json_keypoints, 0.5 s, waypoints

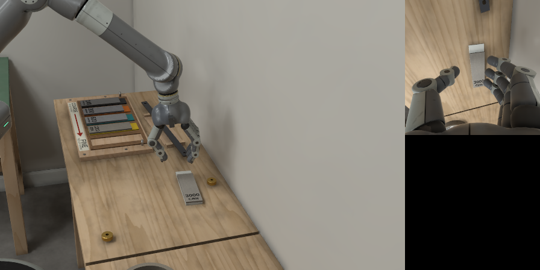R 704 67 104, 14 2 -99, 98 16 14, 57, tips 0 -41 176, 30 40 178, 0 39 178, -30 39 178. Base. Camera 871 -1307 911, -6 88 -47, 100 9 4
{"arm": {"points": [686.7, 64.4, 222.4, 666.3, 60.5, 98.1, 741.2, 73.1, 109.1], "thumb": [0.0, -41.4, 176.2], "index": [30.3, 39.5, 178.4], "middle": [0.0, 38.7, 178.3], "ring": [-30.3, 38.8, 178.3]}, "base": [0.0, 0.0, 0.000]}

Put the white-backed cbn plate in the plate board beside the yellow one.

{"arm": {"points": [742.7, 28.1, 188.3, 707.4, 16.8, 67.8, 781.1, 39.4, 68.8], "thumb": [0.0, -41.1, 176.1], "index": [30.3, 39.3, 178.4], "middle": [0.0, 38.8, 178.3], "ring": [-30.3, 38.9, 178.3]}}
